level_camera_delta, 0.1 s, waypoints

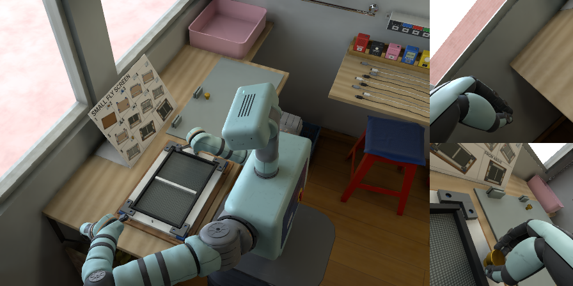R -80 1325 1133, 0 100 1, -5 -1 100, 24, tips 12 20 104, 18 57 105, 3 57 105. L -413 1258 680, -8 100 4, 90 9 -42, 0, tips 12 -35 104, 18 -42 105, 4 -41 105. Base. Camera 1384, 0 75 66, 100 0 0

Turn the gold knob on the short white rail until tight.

R501501499498473500482t501516496i500490497m500496499 L501500501500500500500t501496499i500503499m500501500 B500501500
